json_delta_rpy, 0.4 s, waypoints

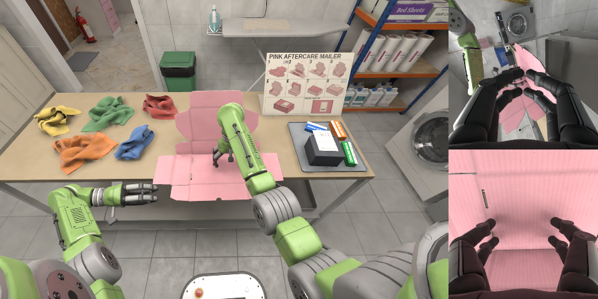R 566 -51 849, 0 0 -100, 3 100 0, 91, tips 19 -54 147, 18 54 147, -18 54 147, -18 -54 147. L 414 226 888, 14 -96 -26, 22 29 -93, 2, tips 18 11 144, 18 -6 145, -18 -8 144, -18 8 145. Base. Head -3 52. Camera 109 -3 1509, 62 -4 -78, -6 -100 0

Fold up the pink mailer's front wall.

{"right": {"position": {"x": -0.1, "y": -0.1, "z": 0.0}, "grip": 0.73, "thumb": {"thumb_x": 0.0, "thumb_y": -0.2, "thumb_z": 0.0}, "index": {"index_x": 0.0, "index_y": -0.3, "index_z": 0.1}, "middle": {"middle_x": 0.0, "middle_y": 0.3, "middle_z": 0.0}, "ring": {"ring_x": 0.0, "ring_y": -0.3, "ring_z": 0.0}}, "left": {"position": {"x": -0.1, "y": -0.1, "z": 0.1}, "grip": 0.00, "thumb": {"thumb_x": 0.0, "thumb_y": -17.0, "thumb_z": -9.7}, "index": {"index_x": 0.0, "index_y": 23.6, "index_z": -15.5}, "middle": {"middle_x": 0.0, "middle_y": 23.5, "middle_z": -14.8}, "ring": {"ring_x": 0.0, "ring_y": -23.8, "ring_z": -15.1}}}
